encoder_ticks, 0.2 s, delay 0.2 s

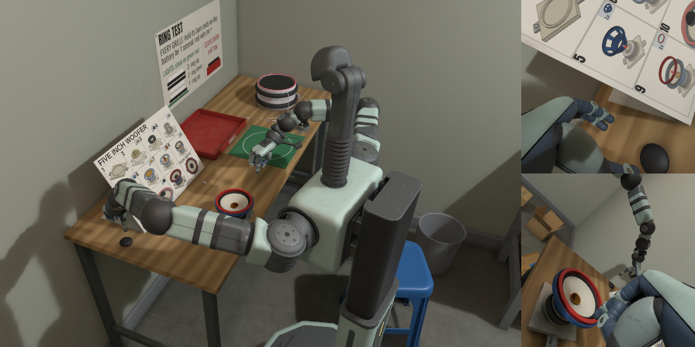R joints 103 75 77 119 36 -30 -108, 422 -173 159, 7 33 -94, 20 92 33, 0, tips 18 37 68, 14 40 105, 5 36 62, -9 34 56. L joints 108 32 50 66 33 -9 -57, 673 251 88, -1 -1 -100, -98 21 1, 56, tips 13 -5 105, 20 -74 106, 5 -74 105, -8 -34 56. Torso joints 690. Base. Camera -297 824 1089, 46 -65 -61, -81 -58 1
3225,2900,2929,3399,2455,1711,823,0,18,37,68,14,40,105,5,36,62,-9,34,56,3273,2409,2616,2798,2427,1944,1394,56,13,-5,105,20,-74,106,5,-74,105,-8,-34,56,690,0,0,2048

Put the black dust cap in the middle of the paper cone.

3225,2900,2929,3400,2455,1711,823,0,18,37,67,14,41,105,5,36,62,-9,34,57,3229,2405,2607,2787,2385,1967,1395,56,13,-5,105,20,-74,106,5,-74,105,-9,-34,56,690,0,0,2048
